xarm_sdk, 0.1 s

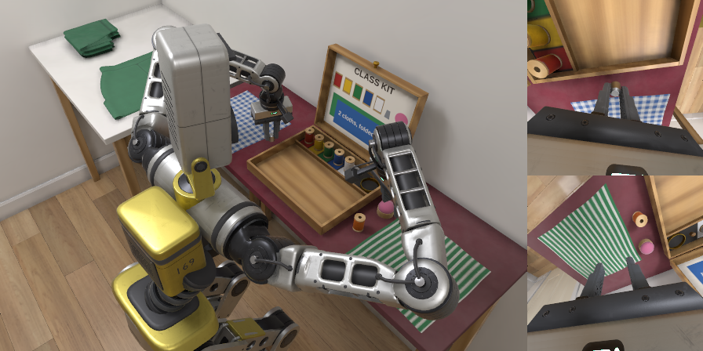R 363 -282 162, 19 -7 -98, 36 93 0, 40. L 411 182 57, 3 7 -100, -91 42 0, 18. Base. Camera -286 -614 934, 45 55 -70, 75 -66 -3
right.set_servo_cartesian([363.1, -281.6, 161.9, -179.9, 11.6, 158.9])
right.set_gripper_position(310)
left.set_servo_cartesian([410.6, 181.7, 56.8, -180.0, 4.4, -114.8])
left.set_gripper_position(137)
base.move(0.0, 0.0, 0.0)

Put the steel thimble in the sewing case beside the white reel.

right.set_servo_cartesian([363.5, -282.0, 161.5, -179.9, 11.6, 158.9])
left.set_servo_cartesian([427.1, 134.4, 74.8, -180.1, 4.5, -114.8])
left.set_gripper_position(94)
